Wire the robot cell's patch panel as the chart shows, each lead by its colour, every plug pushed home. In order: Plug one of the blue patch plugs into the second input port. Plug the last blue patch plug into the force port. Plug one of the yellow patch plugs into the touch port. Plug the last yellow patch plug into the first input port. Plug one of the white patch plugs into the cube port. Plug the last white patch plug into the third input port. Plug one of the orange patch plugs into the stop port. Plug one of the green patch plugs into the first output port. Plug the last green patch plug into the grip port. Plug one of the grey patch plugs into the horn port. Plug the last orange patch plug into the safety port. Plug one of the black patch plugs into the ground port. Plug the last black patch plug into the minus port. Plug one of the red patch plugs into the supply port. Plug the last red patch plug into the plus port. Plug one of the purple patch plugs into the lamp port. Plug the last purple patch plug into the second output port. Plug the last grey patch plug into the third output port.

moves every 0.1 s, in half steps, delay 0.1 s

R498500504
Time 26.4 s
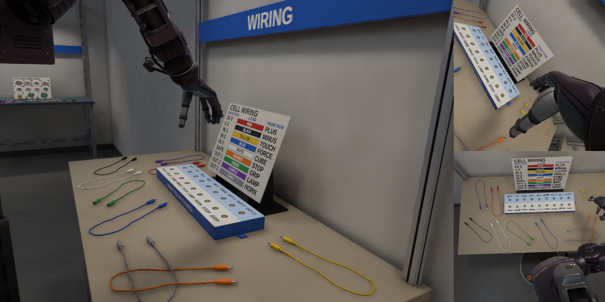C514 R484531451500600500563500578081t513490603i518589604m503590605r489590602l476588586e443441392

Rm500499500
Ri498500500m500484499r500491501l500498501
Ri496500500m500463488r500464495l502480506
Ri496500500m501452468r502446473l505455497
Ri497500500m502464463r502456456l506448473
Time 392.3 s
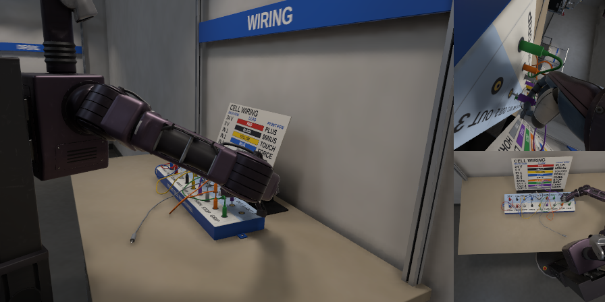C514 R507599502503547588400500503002t515528590i516547591m506538553r491536547l482535543e512550406

R497504501
R498504499
R498504499
hold
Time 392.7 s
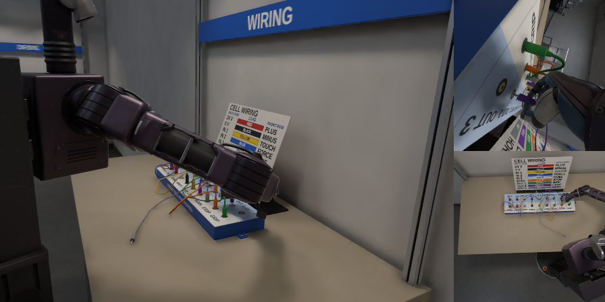C514 R507599502503547588400500503002t514528590i516547591m506538553r491536547l482535543e512550406

R497502501
hold
hold
hold
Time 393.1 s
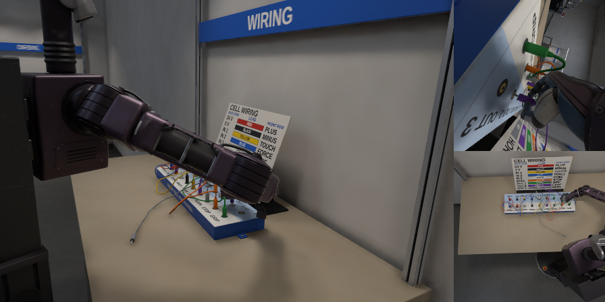C514 R507599502503547588400500503002t514528590i516547591m506538553r491536547l482535543e512551406

R500504500
R500508500
R500512500
R500516500
R500516500
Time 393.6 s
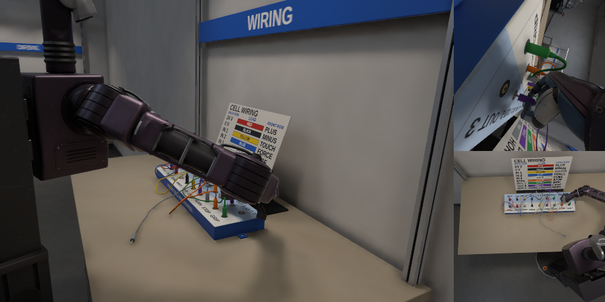C514 R508600502503546588400500503002t514528590i516547591m506538553r491536547l482535543e512551406

R500520500
R500524500
R499526502
hold
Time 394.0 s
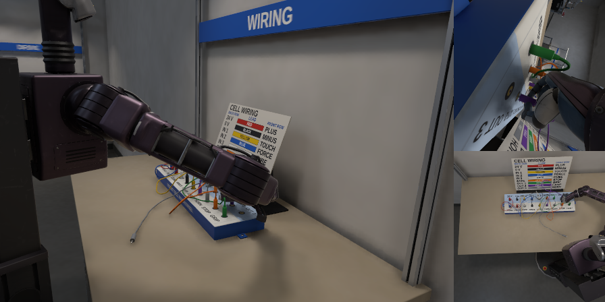C514 R508602502503546589400500503002t513528590i515547591m506538553r491536547l482535543e512553407

R499516502
hold
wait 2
R500504500
R500496500
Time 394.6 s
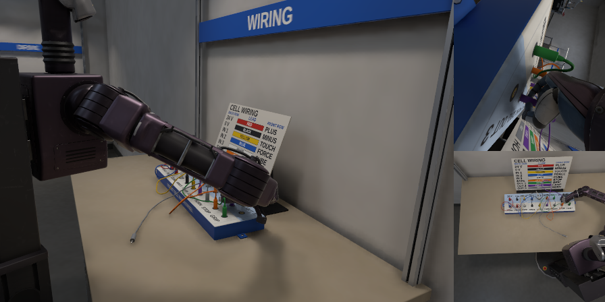C514 R508603502503546589400500504001t512529589i515547591m506538553r491536547l482535543e512552407

R500492500
hold
Rt502513493i502488492m500500502r500500501l500500501
R498496499t500503499i500500498m500499506r501497503l500499503
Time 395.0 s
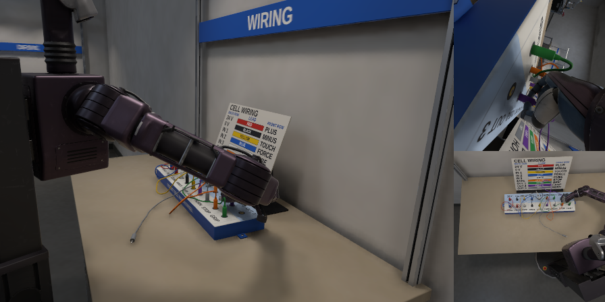C514 R508602502503547588400500503002t514528590i516547592m506538553r491536547l482535543e512552406

R496488485t500494501i499509500m500500507r500498507l501498506
R497474470t500493501i498510500l500499504
R496454458t500492501i498510500m500500504
R496438458t500497500r500500502l500500501
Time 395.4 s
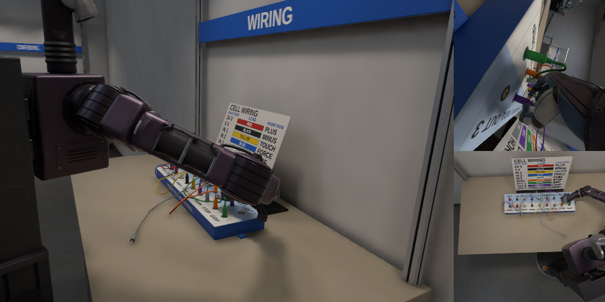C514 R508598497503547588400500504013t514522591i515557592m506537560r491534554l482533548e512549401

R495424460i499504500r500500502l500500501
R494424466i499502500
R497448479i500498500l501500501
R497478492
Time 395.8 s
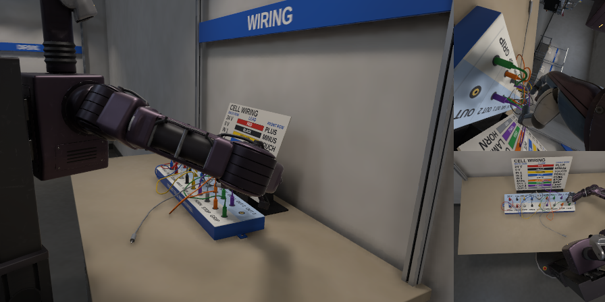C514 R507585490503547588400500504015t514521591i514560592m506537562r491534556l482533549e512541393

hold
Ri500498500l500500501
Ri500499500
hold
hold
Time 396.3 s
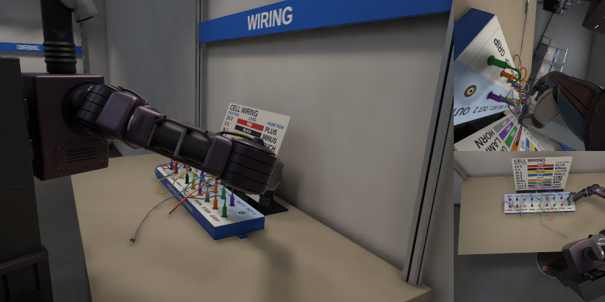C514 R507584490503547588400500503013t514521591i514557592m506537562r491534556l482533550e512540392

R498474513487496505500i500499500e511480519
R495450524472490511500t500501500
R477434529461486516500
R455438523454486517500
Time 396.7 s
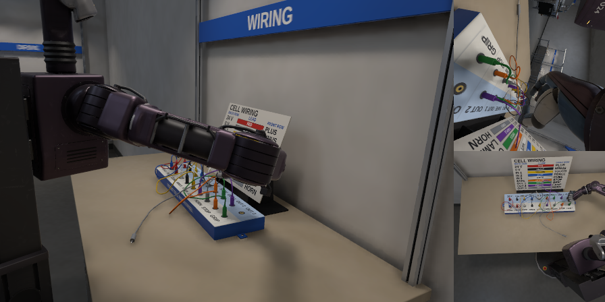C514 R506578493496558581400494499012t514522591i514556592m506537562r491534556l482533550e515536398

R430446510450486515500
R412458501449486513500
R400474495449488508500
R394486490446488505500
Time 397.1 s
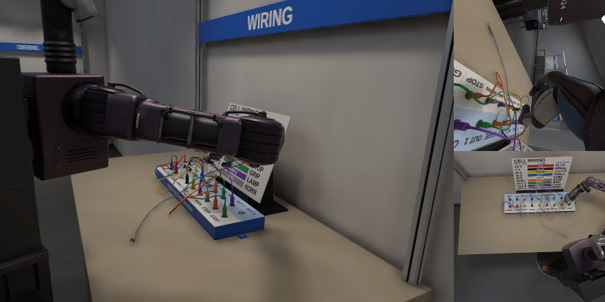C514 R491570493484580557401485494012t514522591i514556592m506537562r491534556l482533550e518530408

R393500487445488502500
R393510483444488501500
R395518477443490499500
R396522471443490494500e496478585
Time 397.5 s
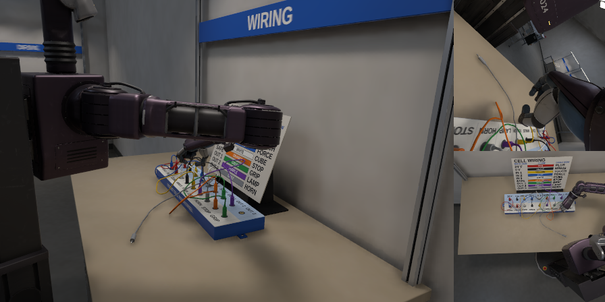C514 R471572489480595523402482493012t514522591i514556592m506537562r491534556l482533550e518526421

R398526463444490492500e491480587
R398528459444490490500
R404540455445490489500
R411556454447490485500
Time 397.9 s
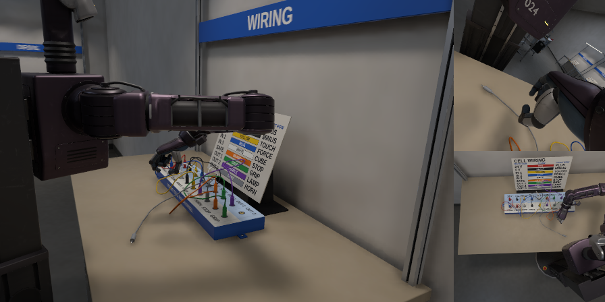C514 R452578480487598486401485492012t514522591i514556592m506537562r491534556l482533550e516523438

R428578460451492482500
R443594467455492482500
R464598478464494482500
R477592484472494484500
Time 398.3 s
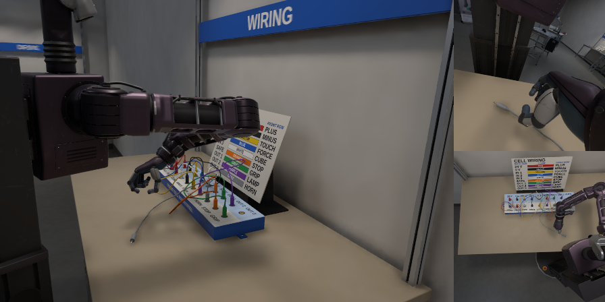C514 R441594473499590457401494490012t514522591i514556592m506537562r491534556l482533550e508531455

R488576492482496487500
R494560495489496490500
R496534498
hold
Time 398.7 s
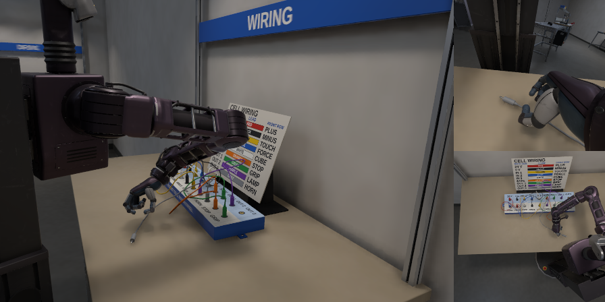C514 R440606471506586449401500488012t514522591i514556592m506537562r491534556l482533550e503538461

R497500501500500500500
hold
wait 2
R495514479
R488530461
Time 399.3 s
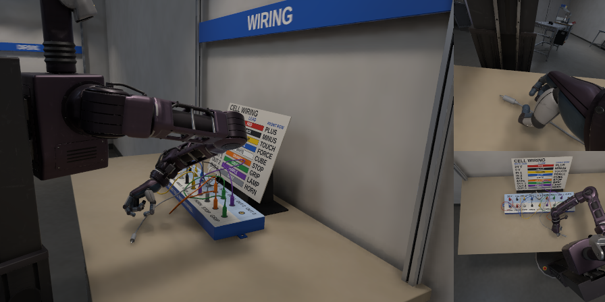C514 R440607470506586449401500488012t514522591i514556592m506537562r491534556l482533550e503538461

R487540449501502498500
R487540454
R492538467
R494534477
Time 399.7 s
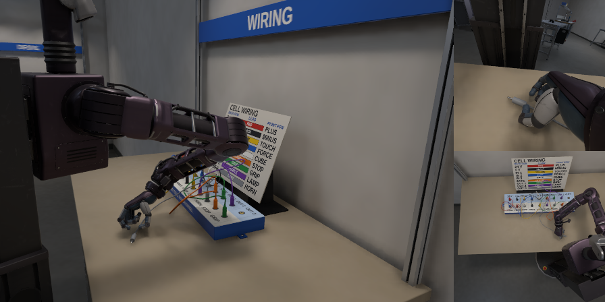C514 R438614462506586449401501488012t514522591i514556592m506537562r491534556l482533550e504543458

R497530487
R499522493
R499514497
hold
